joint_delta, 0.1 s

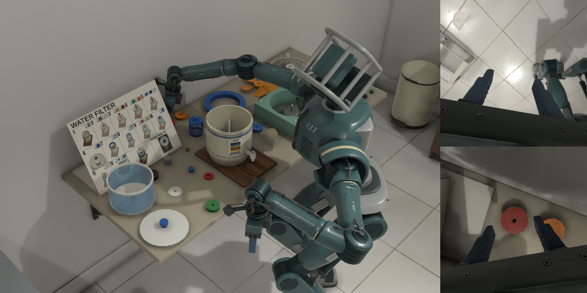R joints 87 42 -99 42 -86 71 -165, 623 -455 780, 17 -4 -98, -25 -97 0, 65. L joints 95 87 -77 119 99 -105 18, 340 397 926, 1 0 -100, -26 -97 0, 64. Torso joints 271. Base. Camera 513 1569 2297, -4 -76 -64, -100 5 0

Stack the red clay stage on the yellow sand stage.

R485494501490501487499500 L500499500500500500500500 B500500500
